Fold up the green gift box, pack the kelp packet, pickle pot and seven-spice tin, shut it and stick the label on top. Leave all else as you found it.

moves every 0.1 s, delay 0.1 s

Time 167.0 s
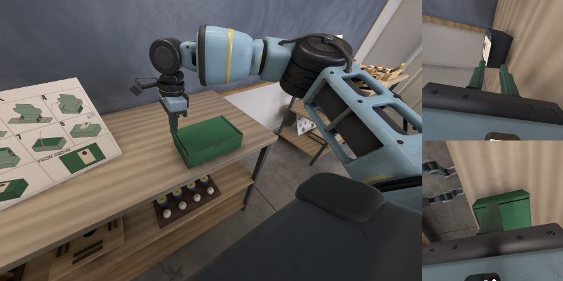C543 R468574342488599493452500588000e550522331 L289589255445521581512598483028e379584163

hold
hold
hold
hold
hold
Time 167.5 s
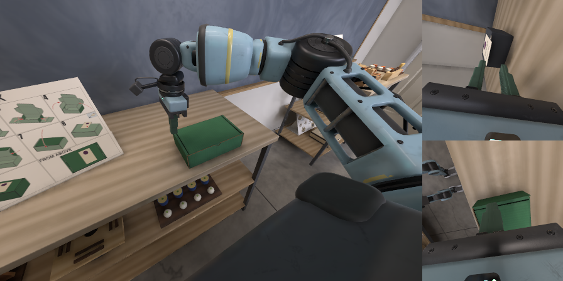C543 R467574342488599493452500587000e549522331 L289589255445521581512598483028e379584163

hold
hold
L493500509
L485500518
L482501523
L484501522
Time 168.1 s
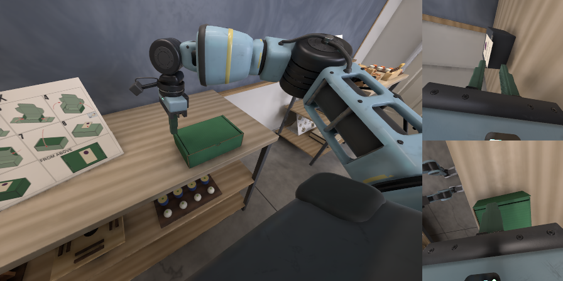C543 R467574342488599493452500587000e549522331 L285589261445520581512598483028e376585172

L491500513
hold
hold
hold
L487504509
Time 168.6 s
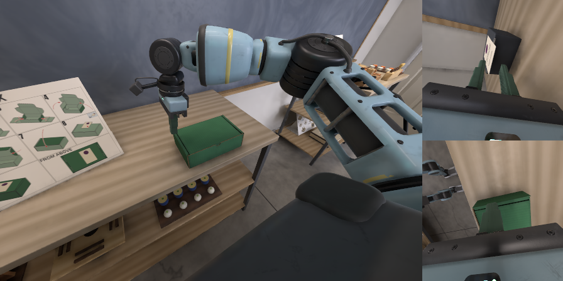C543 R467574342488599493452500587000e549522331 L281589265445521581512598483028e375584178

L477508518
L481506521
L487503516
L491500511
L493500509
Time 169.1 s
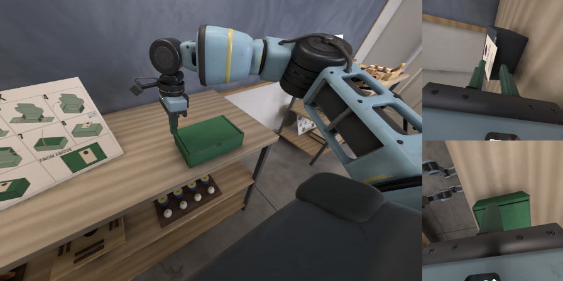C543 R467574342488599493452500588000e549522330 L273591274445520581512598483028e373581196

L496501506
hold
hold
L500499499500500500472
hold
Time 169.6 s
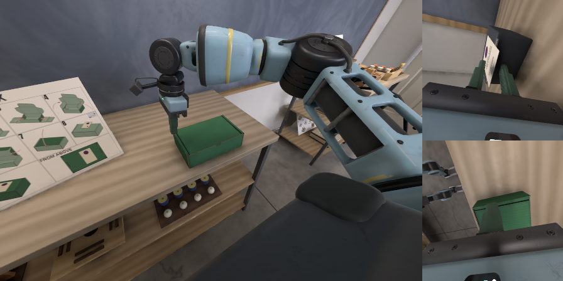C543 R467574342488599493452500587000e549522331 L272591276445520581512598483028e373579199

hold
hold
L500502500
L500500500
L500494500
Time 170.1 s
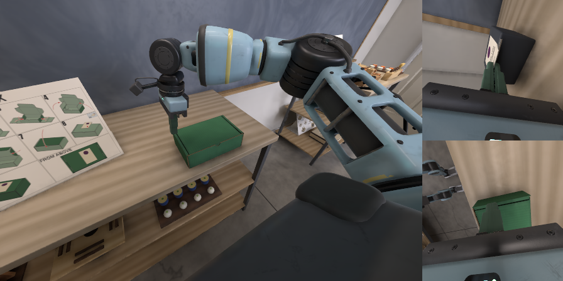C543 R467574342488599493452500587000e549522331 L272590276445519581511598484000e372579199

L502485497
L505479494
L507479490
L507480490
L507482490
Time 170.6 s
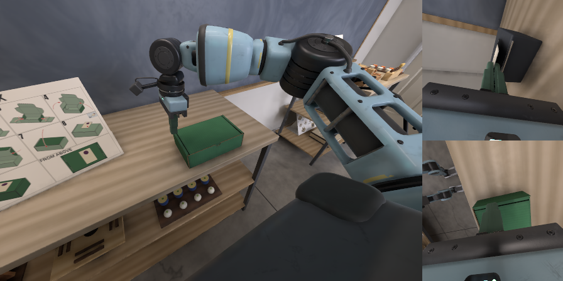C543 R467574342488599493452500587000e549522331 L274581273445521581512598483000e371578190

L507484491
L505489495
hold
hold
hold
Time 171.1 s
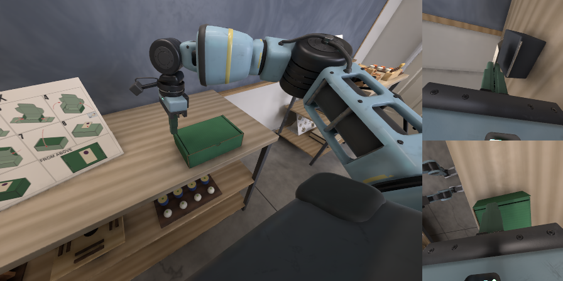C543 R467574342488599493452500587000e549522331 L276575270445521581512598483000e371578185

L508484486500501500500
L517468472e500485455
L522460467
L526464473500501500500
L535475489500502500500e508493466
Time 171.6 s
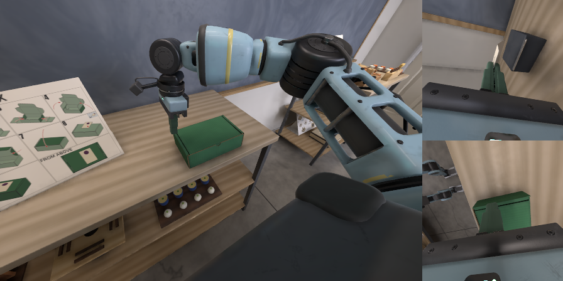C543 R467574342488599493452500587000e549522331 L283563258445521581512598483000e372570165

L544486504e511506476
L548497513500501500500e511513484
L549502519e509517493
L548506522500502500500e509522501
L548506522
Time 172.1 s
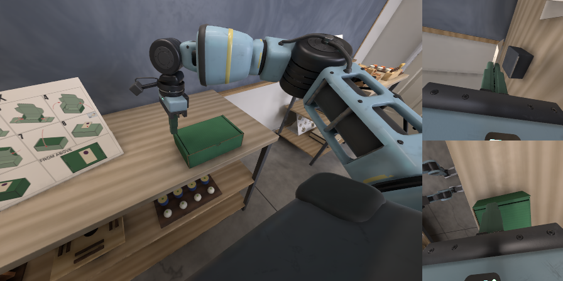C543 R467574342488599493452500587000e549522331 L307559262446521582511598483000e377577158

L548506522
L548508522
L547506522500501500500e506522514
L547506522e506522517
L547506522500501500500e506520519
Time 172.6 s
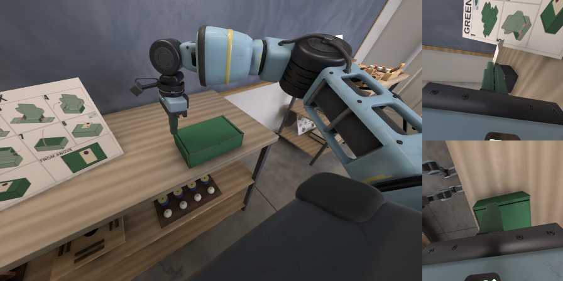C543 R467574342488599493452500588000e549522331 L336562275448521583511598482000e381589165

L547506522e506519521
L547507522500501500500e507519524
L547506522e508519528
L547506522500501500500e509519531
L547507522e511519533
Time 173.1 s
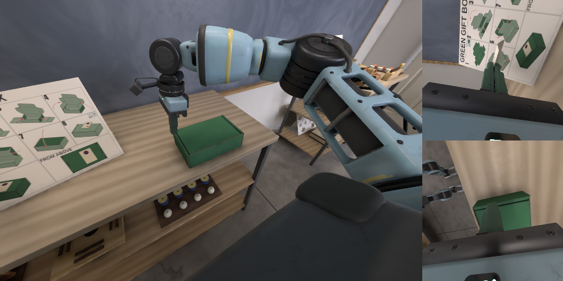C543 R467574342488599493452500587000e549522331 L359565286449521583511598482000e386600179

L546507522500501499500e513518535
L546506522e516517536
L547506522500501500500e519517537
L547506522
L547507522500501500500
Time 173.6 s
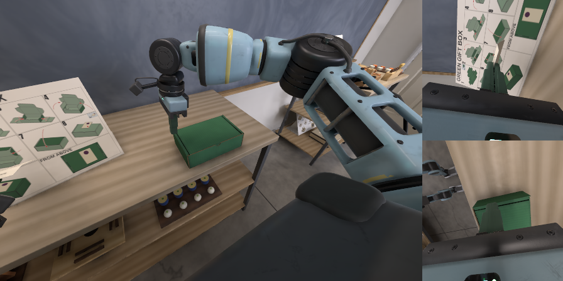C543 R467574342488599493452500587000e549522331 L385568298450521584511598482000e395609199

L547507522
L547507522
L547506523500501500500
L547506523
L547506522500501499500
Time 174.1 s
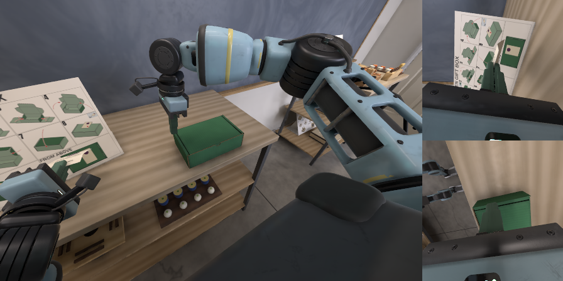C543 R467574342488599493452500587000e549522330 L412572310451520585510598482000e411615218

L547507522
L547507522500501500500
L547506522
L544506521
L527504513
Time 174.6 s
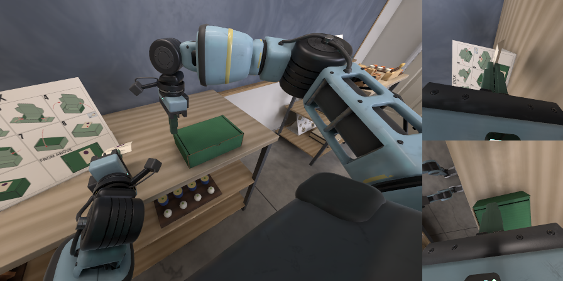C543 R467574342488599493452500587000e549522330 L438575321452520585510598482000e429615231

hold
hold
hold
L500500500
hold
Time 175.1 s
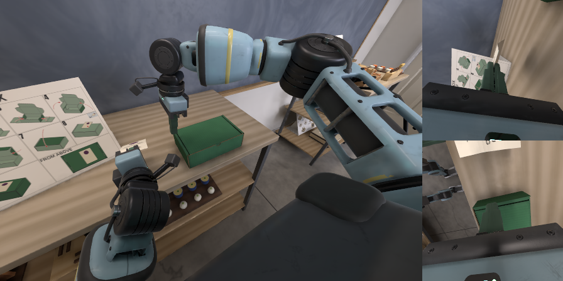C543 R467574342488599493452500587000e549522331 L442575323452520585510598482000e431615232

B500499500
B500496500
B500492500
B500487501
B500483501
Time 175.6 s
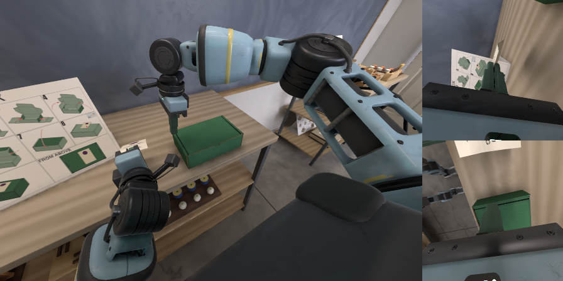C543 R468574342488599493452500588000e550522331 L442575323452520585510598482000e432615232

B500480501
B500477501
B500473501
B500470502
B500467502
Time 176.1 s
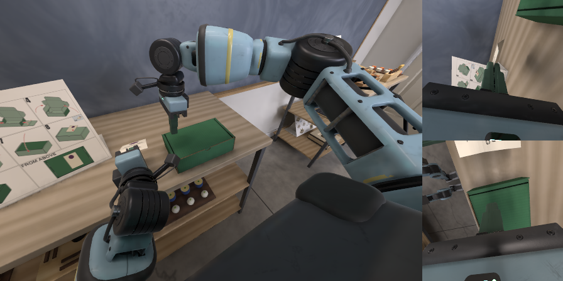C543 R468574342488599493452500588000e551522332 L442575323452520585510598482000e433615233

B500466502
B499464501
B499463501
L501500500 B500463502
B500463502
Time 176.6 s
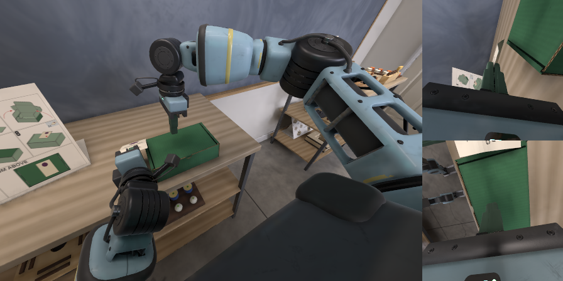C543 R467574342488599493452500588000e551522332 L442575323452520585510598482000e432615233

B500463502
B500463502
B500465502
B500467501
B500469501
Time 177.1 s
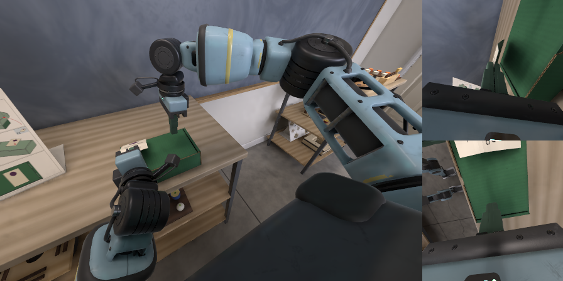C543 R467574342488599493452500587000e551522331 L442575323452520585510598482000e432615232

B500472501
B500475502
B500478501
B500482501
B500486501
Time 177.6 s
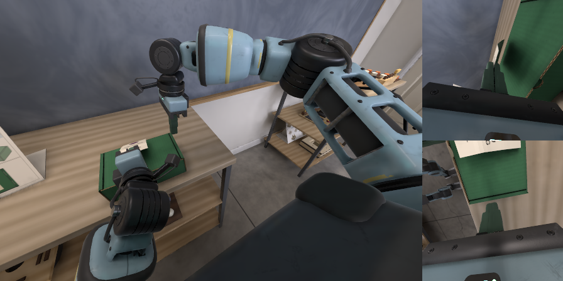C543 R467574342488599493452500587000e549522330 L442575323452520585510598482000e431615232

B500490501
B500494500
hold
hold
hold
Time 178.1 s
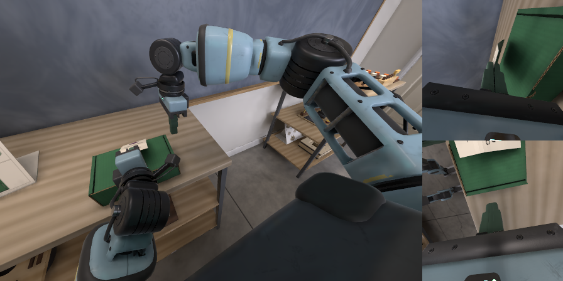C543 R467574342488599493452500587000e549522330 L442575323452520585510598482000e431615232

hold
hold
R487500511
R475501521500499500500
R480502515
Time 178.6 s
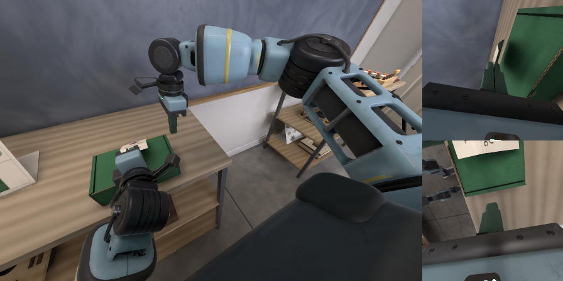C543 R464574345488599493451500587000e542524330 L442575323452520585510598482000e431615232

hold
hold
hold
hold
R499500501
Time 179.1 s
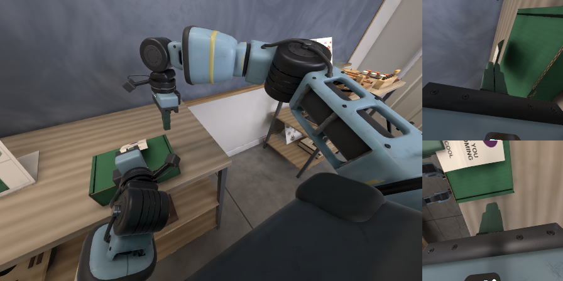C543 R460574347488599493451500587000e541524330 L442575323452520585510598482000e431615232

R494501498 L502505499500501500500
R484502492 L505513497500503500500
R477503488 L505517497
R474503487e477498492 L503515498
R475504488 L502512499
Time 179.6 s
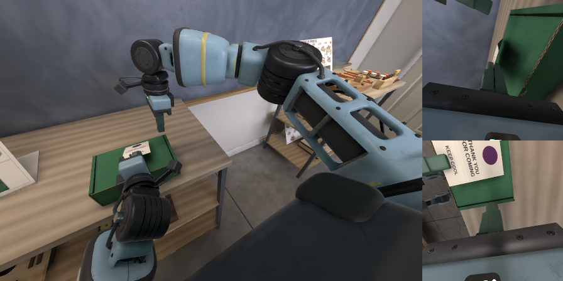C543 R453575344488599493451500587000e533525327 L444581322454520587510598482000e430618227

R475504488 L501511498
R475506487 L501512498499501500500
R475507487 L501512497
R480512490 L501509497500500500500
R487519495 L501504499
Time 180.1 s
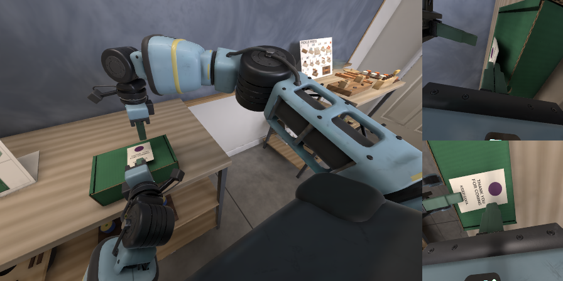C543 R440578337488599493451501587000e520528323 L445587321455521587509598481000e430620223

R494523499501501500500
R498521500500503500500e498508501
R499517500e500503500
R500515499500501501500e501504502
R500511499e501504502
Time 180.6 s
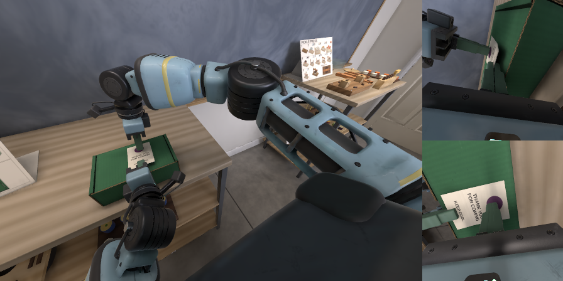C543 R437589337488599493453500588000e519531323 L445588321455521587509598482000e430620223

Re500507502
hold
hold
hold
hold
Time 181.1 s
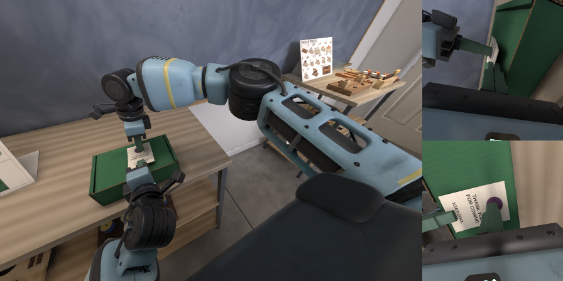C543 R437588337487599494454499589000e519531323 L445587321454521587509598481000e430620223

hold
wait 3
L500500500500500500510
hold
hold
hold
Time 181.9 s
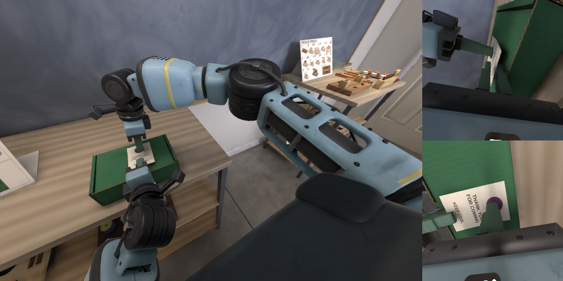C543 R437588337487599494454499589000e519531323 L445587321454520587509598482009e430620223

L503501496
L506500489
L509500483
L509500482
L507499487e493497498
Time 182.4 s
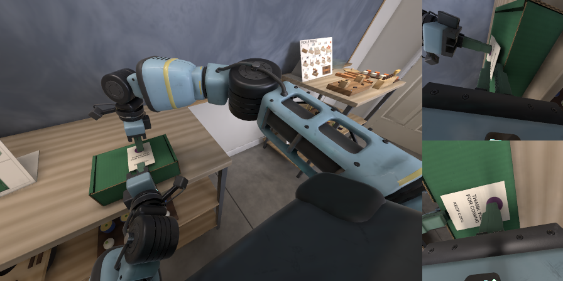C543 R437588337487599494454499589000e519531323 L448587315455521587509598482010e432621220

Le477488509
R500509499499500499500 L500500500e468482516
Le467480519
L500500501e469478519
Le472476519
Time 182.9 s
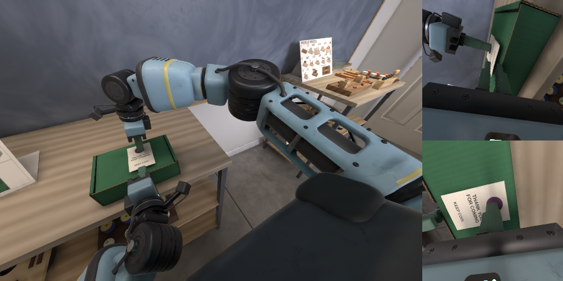C543 R437589337487599494454499589000e518532323 L449587313454520587509598482010e417612228

Le474474518
Le476472518
L499501501500501499500e478471518
L500501501e481471518
L500500501e484469518
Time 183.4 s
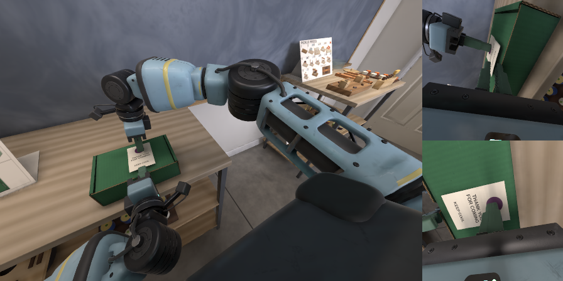C543 R437589337487599494454499589000e518532323 L449587313455520587509598482010e404597238

Le487468517
Le489468516
Le491467516
R501506499499500499528 L494499498497500498500e488470509
R502497496 L480494491494500495500e478479492
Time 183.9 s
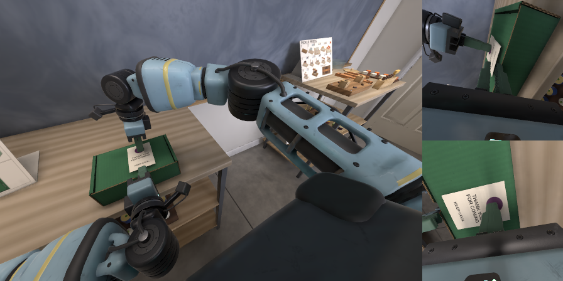C543 R437589337488599494454500589007e518532323 L448586313455521587510598481010e397580246

R504491492500500500500 L468490484490501493500e469485477
R509489482 L465488483487501491500e466481473
R513494476 L467488484486501489500e468479471
R512501479 L468490485485501489500e471481469
R508509486 L467492485484502489500
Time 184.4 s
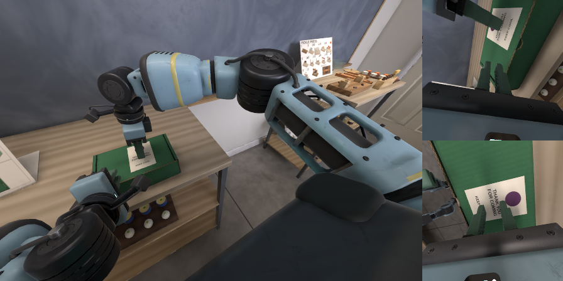C543 R442586327487599494454499589028e525527325 L430581305462549579526587459010e380570232

R503515494 L466491486485502488500
R501515498 L467491486485501488500
R500509500 L467492486485501489500
L466492487484501489500
L466492487484501488500
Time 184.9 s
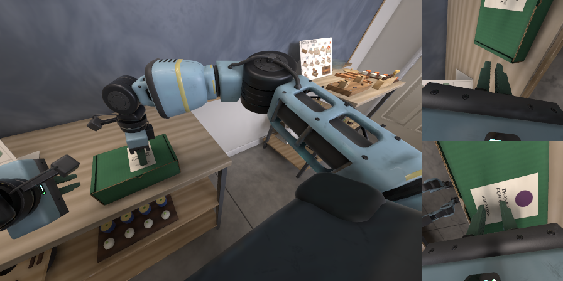C542 R442589326487599495454499589028e526529326 L411576297478576561541564435010e370561214

L472493489487501490500
L485496494493501494500
hold
hold
hold
